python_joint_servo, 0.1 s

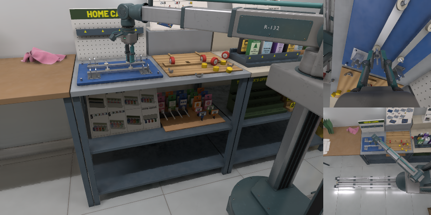R joints 45 91 175 176 0 -91 -76, 621 -574 882, 0 0 -100, 52 -86 0, 17. Torso joints 605. Base. Camera 744 518 1202, -23 -84 -49, -97 25 1
arm.servo_j([0.788, 1.589, 0.175, 0.176, -0.003, -1.592, -1.329])
arm.gripper.move(0.017)
torso.move(0.605)
base.move(0.000, 0.000, 0.000)

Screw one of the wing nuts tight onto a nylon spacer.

arm.servo_j([0.788, 1.583, 0.175, 0.176, -0.004, -1.585, -1.329])
arm.gripper.move(0.000)
